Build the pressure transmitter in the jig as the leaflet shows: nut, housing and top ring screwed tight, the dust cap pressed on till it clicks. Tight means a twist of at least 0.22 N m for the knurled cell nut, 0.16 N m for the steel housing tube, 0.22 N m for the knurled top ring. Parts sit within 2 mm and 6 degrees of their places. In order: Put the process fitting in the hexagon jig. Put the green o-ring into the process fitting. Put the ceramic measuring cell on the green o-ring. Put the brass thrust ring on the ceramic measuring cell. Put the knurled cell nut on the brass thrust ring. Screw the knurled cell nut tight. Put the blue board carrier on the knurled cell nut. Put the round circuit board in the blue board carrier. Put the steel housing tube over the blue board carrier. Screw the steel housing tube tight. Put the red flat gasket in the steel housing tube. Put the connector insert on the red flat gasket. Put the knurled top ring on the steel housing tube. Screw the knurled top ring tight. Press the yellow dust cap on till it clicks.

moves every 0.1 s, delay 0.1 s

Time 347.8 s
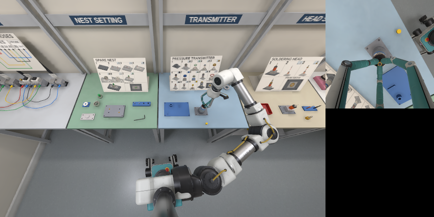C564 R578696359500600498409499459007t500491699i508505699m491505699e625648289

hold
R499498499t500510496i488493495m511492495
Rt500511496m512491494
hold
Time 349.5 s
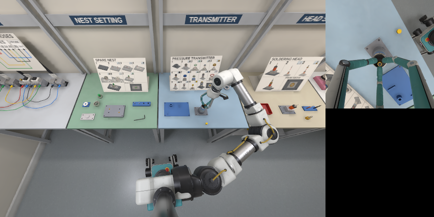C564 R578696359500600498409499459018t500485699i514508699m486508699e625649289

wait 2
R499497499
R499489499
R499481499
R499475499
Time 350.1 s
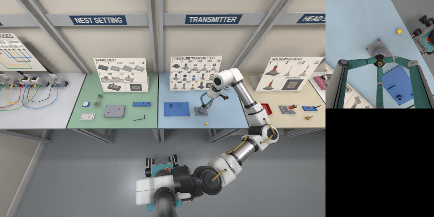C564 R578695359500600498409499459019t500484699i514508699m486508699e625648289

R499475499
R499482498
hold
hold
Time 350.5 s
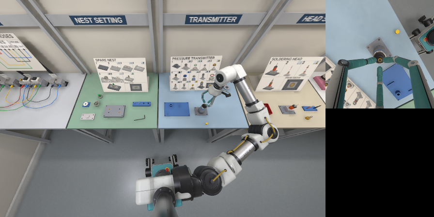C564 R578688359500600498409499459019t500484699i514508699m486508699e624646290

hold
hold
hold
B500495500
B499487500
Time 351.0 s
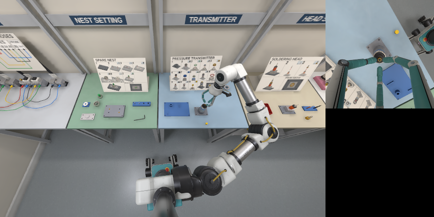C564 R579687359500600498409499459019t500484699i514508699m486508699e625646290

B499477500
B498468500
B498459500
B497452500
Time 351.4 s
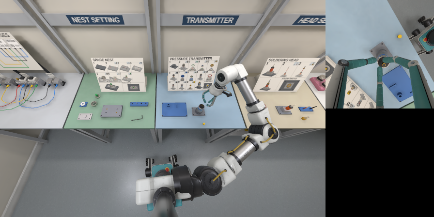C564 R581687359500600498409500459019t500484699i514508699m486508699e631646290

B497447500
B497444499
B497441499
B497438500
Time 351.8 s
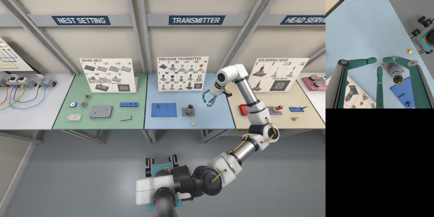C564 R580688359500600498409499459019t500484699i514508699m486508699e630646290

B497437500
R498498499 B497439499
B497442499
B497446500
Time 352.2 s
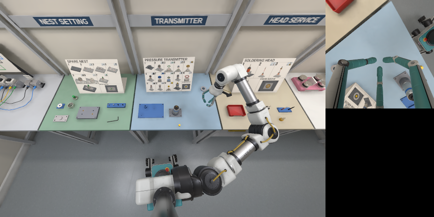C564 R579688359500600498409499459019t500484699i514508699m486508699e627646290

B497451500
B498458500
B498465500
B498474500
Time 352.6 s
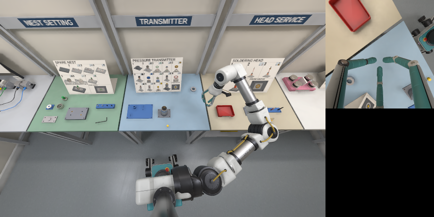C564 R577688359500600498409499459019t500484699i514508699m486508699e624646291

B499483500
B500492499
hold
hold
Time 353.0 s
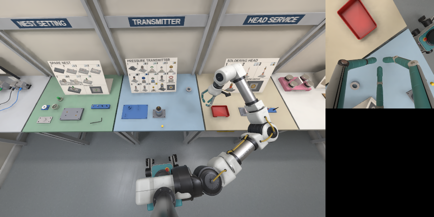C564 R576687358500600498409499459019t500484699i514508699m486508699e621646291

hold
hold
hold
R498500506505495499500t500495500i505503500m496503500
